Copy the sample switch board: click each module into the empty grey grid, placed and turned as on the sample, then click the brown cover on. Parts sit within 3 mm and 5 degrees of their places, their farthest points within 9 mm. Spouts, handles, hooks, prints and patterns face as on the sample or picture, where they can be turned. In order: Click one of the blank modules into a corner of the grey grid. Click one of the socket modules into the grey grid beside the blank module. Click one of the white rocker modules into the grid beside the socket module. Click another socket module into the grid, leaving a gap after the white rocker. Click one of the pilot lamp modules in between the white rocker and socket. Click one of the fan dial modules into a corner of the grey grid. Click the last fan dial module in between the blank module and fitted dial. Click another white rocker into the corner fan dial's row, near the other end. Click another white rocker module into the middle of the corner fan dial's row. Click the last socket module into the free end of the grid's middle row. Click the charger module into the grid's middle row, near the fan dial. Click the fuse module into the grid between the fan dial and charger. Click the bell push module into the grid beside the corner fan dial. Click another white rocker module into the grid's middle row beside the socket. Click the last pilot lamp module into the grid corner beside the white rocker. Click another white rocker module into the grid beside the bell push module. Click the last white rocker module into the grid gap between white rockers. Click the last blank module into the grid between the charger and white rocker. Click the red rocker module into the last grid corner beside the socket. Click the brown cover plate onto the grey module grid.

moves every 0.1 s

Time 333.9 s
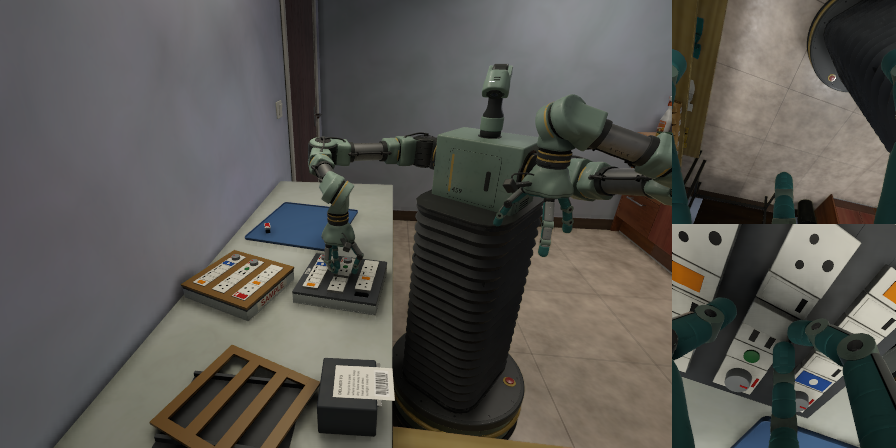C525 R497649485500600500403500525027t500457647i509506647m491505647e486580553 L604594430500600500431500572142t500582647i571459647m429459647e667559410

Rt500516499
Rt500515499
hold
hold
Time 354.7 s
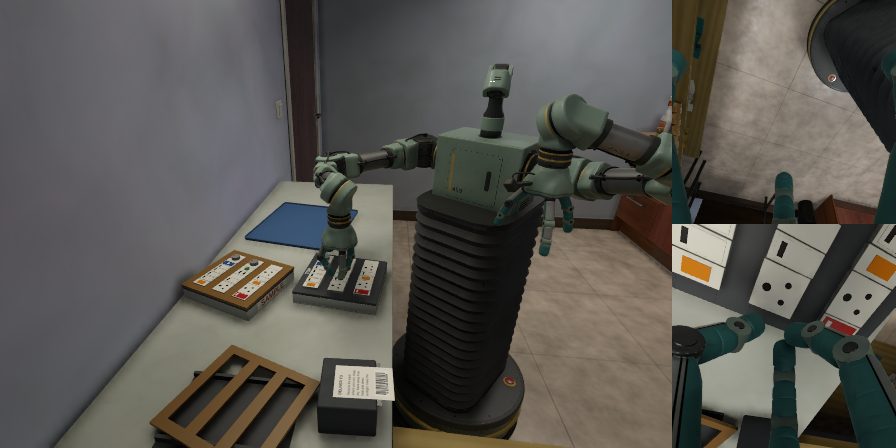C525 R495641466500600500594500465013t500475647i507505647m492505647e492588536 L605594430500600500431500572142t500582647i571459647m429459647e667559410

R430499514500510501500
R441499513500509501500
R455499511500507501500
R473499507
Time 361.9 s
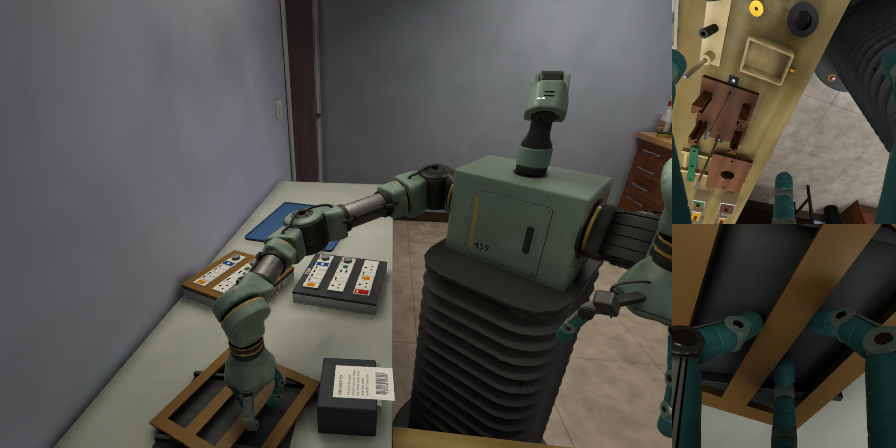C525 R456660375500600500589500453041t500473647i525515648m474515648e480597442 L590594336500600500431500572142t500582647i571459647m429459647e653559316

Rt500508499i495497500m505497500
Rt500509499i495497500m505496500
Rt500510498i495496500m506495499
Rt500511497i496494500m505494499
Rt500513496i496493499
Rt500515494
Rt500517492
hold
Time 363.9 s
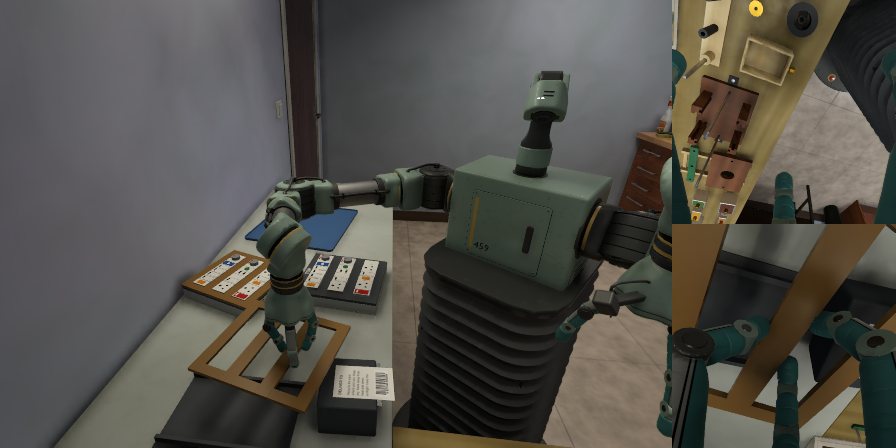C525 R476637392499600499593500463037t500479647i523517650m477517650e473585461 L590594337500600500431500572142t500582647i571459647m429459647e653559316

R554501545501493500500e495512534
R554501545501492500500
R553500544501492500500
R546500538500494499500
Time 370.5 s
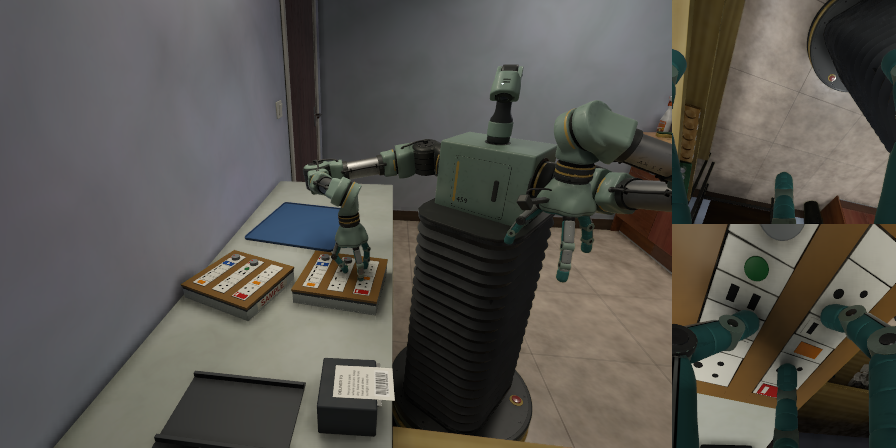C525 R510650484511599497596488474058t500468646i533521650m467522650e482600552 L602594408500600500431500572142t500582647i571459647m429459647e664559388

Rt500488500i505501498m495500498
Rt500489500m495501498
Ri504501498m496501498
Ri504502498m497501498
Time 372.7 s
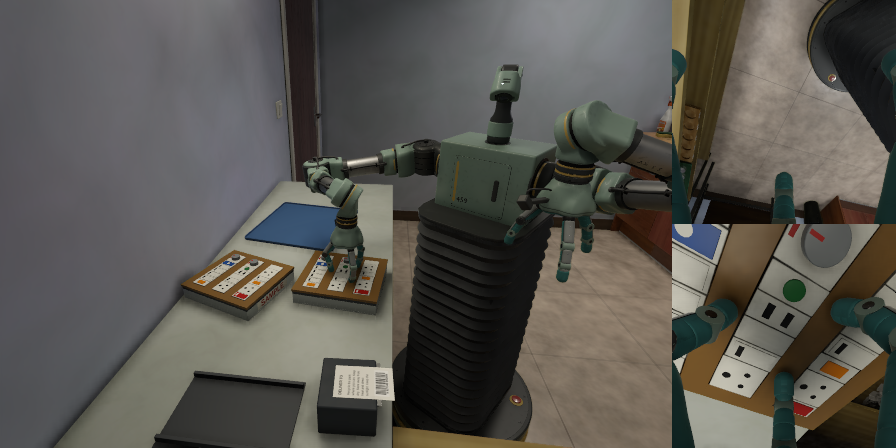C525 R503652486500600500597500475077t500454647i541523646m460523646e481597552 L602594408500600500431500572142t500582647i571459647m429459647e664559388

R502523503i499501501m498501501
R501524503500500500500
Ri499501501m499502501
R500523503m500503502
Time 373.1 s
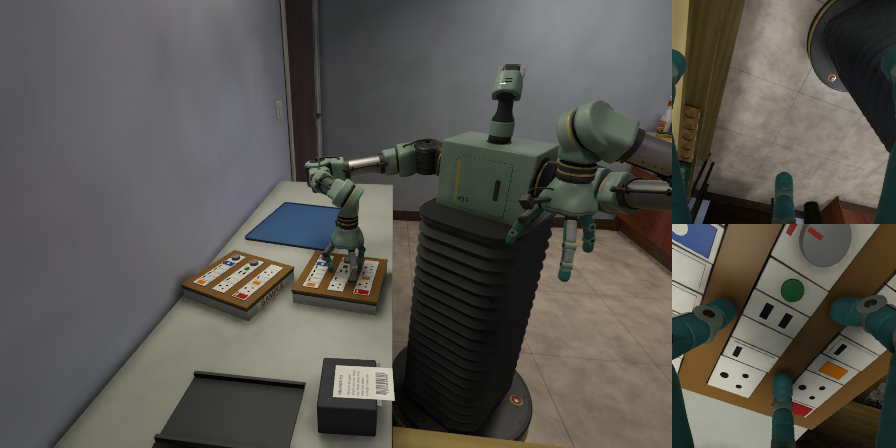C525 R504652485499600499597501475078t500452646i542522644m460521645e482598552 L603594408500600500431500572142t500582647i571459647m429459647e664559388

Rt500502501i499501502m502504502
Rt500501501m503504502
hold
R501517503
R500506503
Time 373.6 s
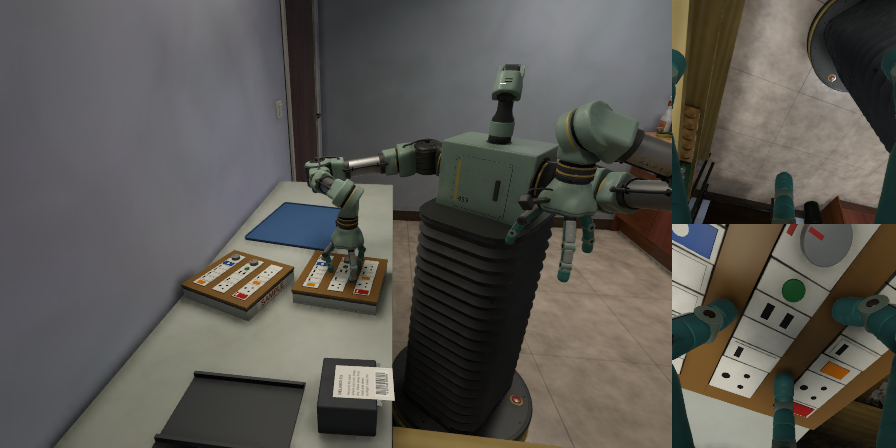C525 R504653485499600499597501474078t500453646i542522644m461523645e482598552 L602594408500600500431500572142t500582647i571459647m429459647e664559388

R500496502
R500487502
R501484502m497501501
R502484502m495499500
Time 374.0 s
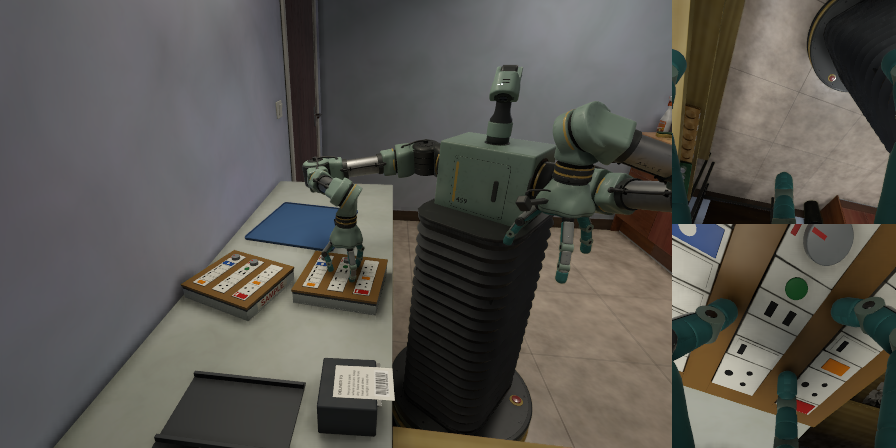C525 R503651485500600500597500475077t500453647i541523646m462525647e481596552 L601594408500600500431500572142t500582647i571459647m429459647e664559388

Rm497498500
hold
hold
hold
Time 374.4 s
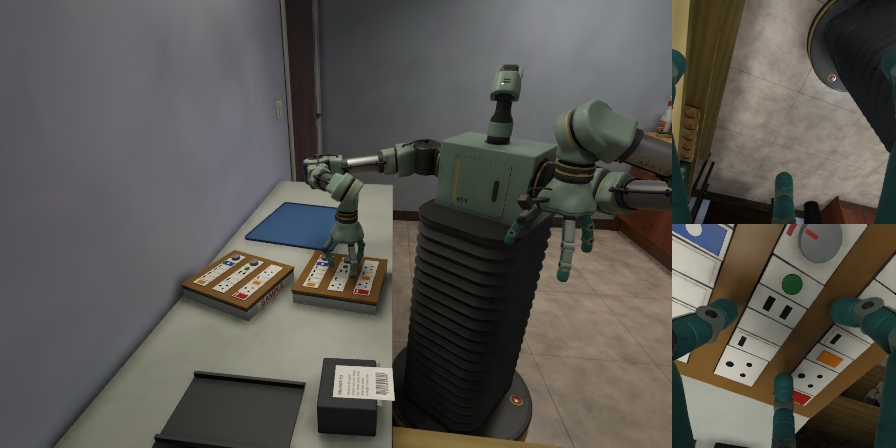C525 R504648486500600500597500475078t500453647i541523646m459523647e481595552 L602594408500600500431500572142t500582647i571459647m429459647e664559388

hold
hold
R501488501t500491500i507505501m493504500
R500476502t500483500i514509501m486508500
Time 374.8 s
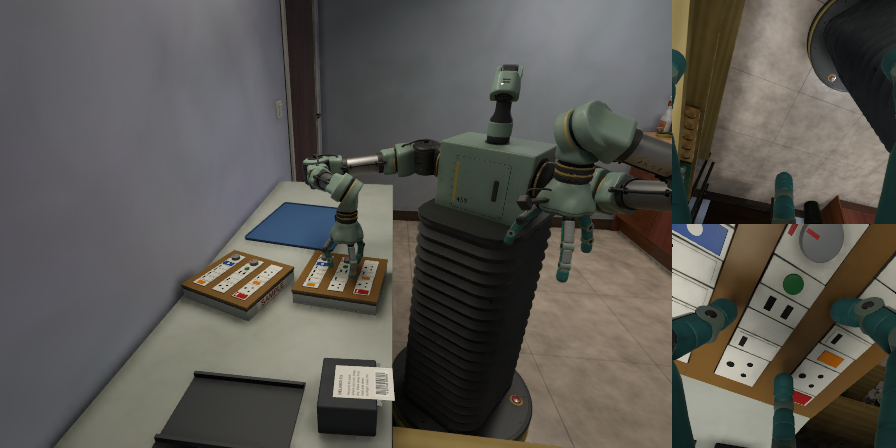C525 R503648486500600500597500475081t500452647i542524647m458524647e481595552 L602594408500600500431500572142t500582647i571459647m429459647e664559388

R498462505t500476500i520512500m480512500
R496457511t500474499i523513499m477513499
R492461523t500481499i518510499m482510499
R488469535m490506499
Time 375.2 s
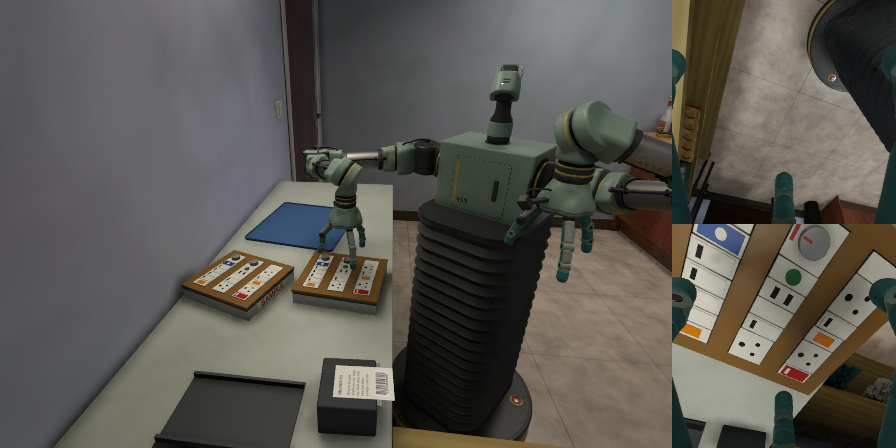C525 R502636488499600500597500475140t500421647i567539647m432539647e481588555 L602594408500600500431500572142t500582647i571459647m429459647e664559388

R484478544
R482483548
R481486550
R482487550
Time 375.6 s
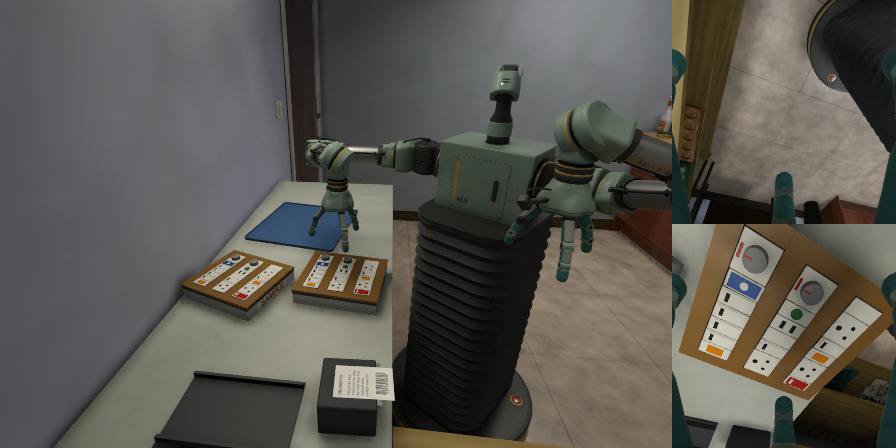C525 R496630502500600499597500475142t500418646i571541647m429541646e482583570 L602594408500600500431500572142t500582647i571459647m429459647e664559388

R482487550
R483488548
R485489542
R488492534
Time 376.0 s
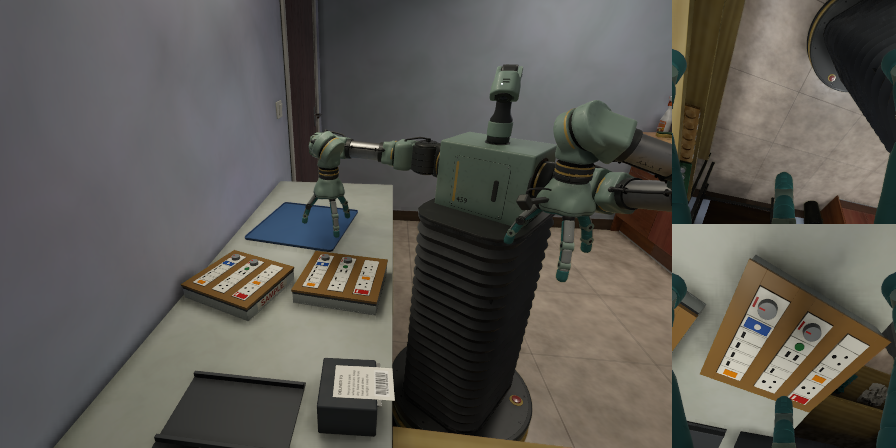C525 R490626517500600499597500475142t500418646i571541647m429541646e487582587 L602594408500600500431500572142t500582647i571459647m429459647e664559388

R493494521
hold
R499498504
hold
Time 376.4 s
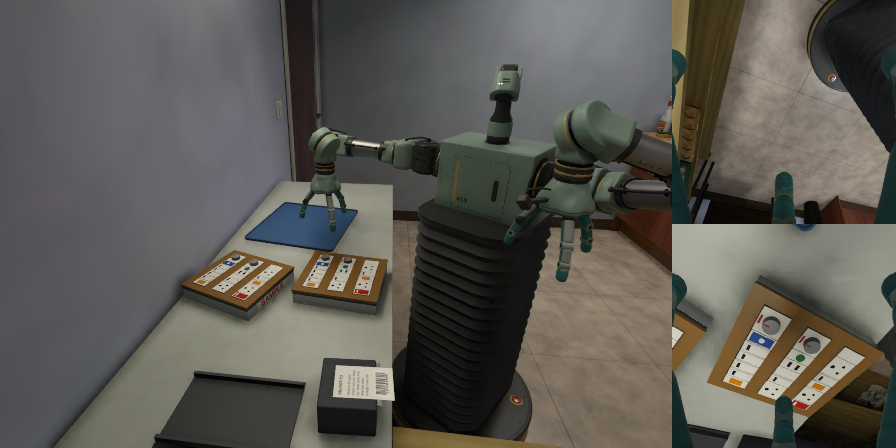C525 R488625523500600500597500475142t500418646i571541647m429541646e490581591 L601594408500600500431500572142t500582647i571459647m429459647e664559388

hold
hold
hold
hold
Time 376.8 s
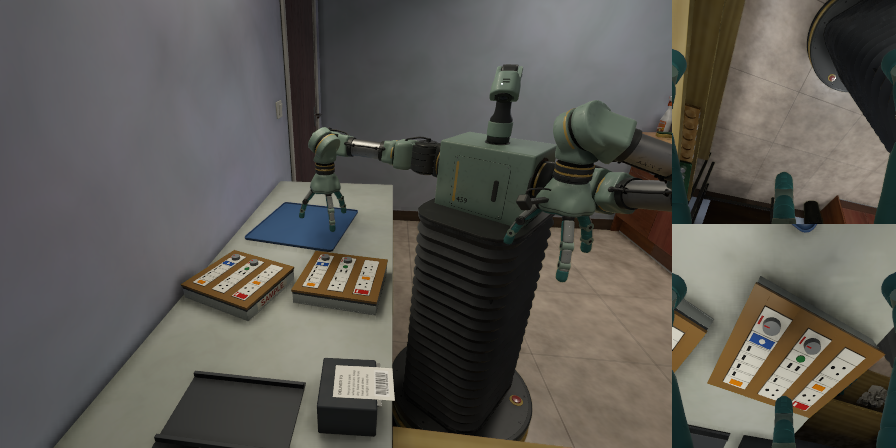C525 R488625523500600500597500475142t500418646i571541647m429541646e490581592 L601594408500600500431500572142t500582647i571459647m429459647e664559388

hold
hold
hold
hold
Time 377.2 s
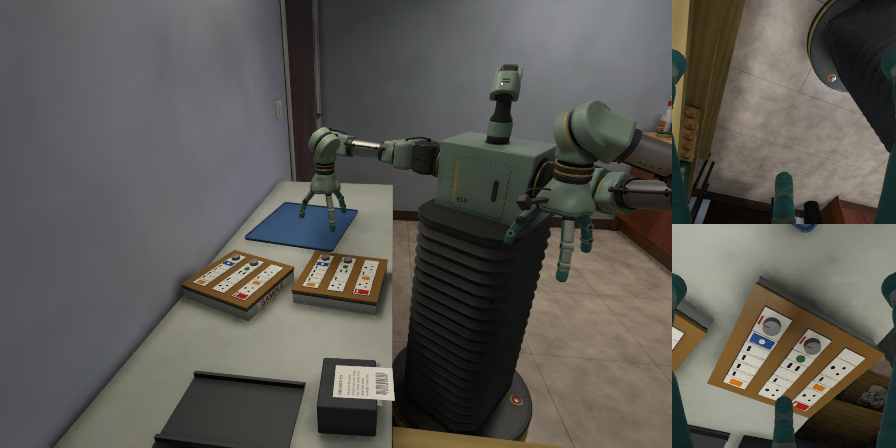C525 R488625523500600500597500475142t500418646i571541647m429541646e490581592 L601594408500600500431500572142t500582647i571459647m429459647e664559388

done
